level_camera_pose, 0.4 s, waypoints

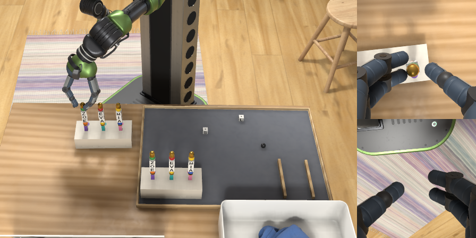R -288 1461 1844, 0 100 0, -62 0 -78, 27, tips 0 -23 145, 12 22 147, -12 22 147. L -272 1118 1108, -7 91 -42, -99 0 17, 19, tips 0 18 145, 12 -18 147, -12 -18 147. Base. Camera 2102, 2 73 68, 100 -2 0
R428865711500600500438500422027t500500500i500500500m500500500 L432779527493591458401500517019t500500500i500500500m500500500 B500500500

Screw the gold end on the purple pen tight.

L432780527493591458401500517008t500496500i500505500m500504500
